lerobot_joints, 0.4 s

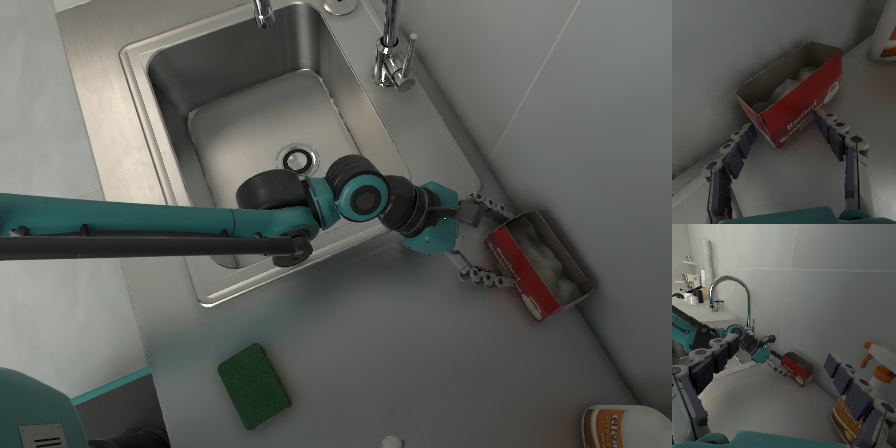R joints 21 21 138 86 70 95, 619 -149 278, 66 75 -7, 75 -66 -7, 116. L joints -3 57 136 37 43 134, 836 33 26, 71 -45 -55, -53 -85 0, 85. Torso joints 116. Camera 552 -71 665, 12 35 -93, 92 -40 -3
{"right_j1.pos": 21.2, "right_j2.pos": 21.5, "right_j3.pos": 138.1, "right_j4.pos": 85.8, "right_j5.pos": 69.9, "right_j6.pos": 95.1, "right_grip.pos": 100, "left_j1.pos": -2.8, "left_j2.pos": 57.1, "left_j3.pos": 136.3, "left_j4.pos": 37.1, "left_j5.pos": 43.0, "left_j6.pos": 134.2, "left_grip.pos": 73, "t1.pos": 115.8}

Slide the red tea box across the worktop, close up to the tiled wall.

{"right_j1.pos": 21.2, "right_j2.pos": 21.4, "right_j3.pos": 138.1, "right_j4.pos": 85.8, "right_j5.pos": 69.9, "right_j6.pos": 95.0, "right_grip.pos": 100, "left_j1.pos": -1.9, "left_j2.pos": 52.7, "left_j3.pos": 136.7, "left_j4.pos": 37.9, "left_j5.pos": 43.5, "left_j6.pos": 133.1, "left_grip.pos": 100, "t1.pos": 115.8}
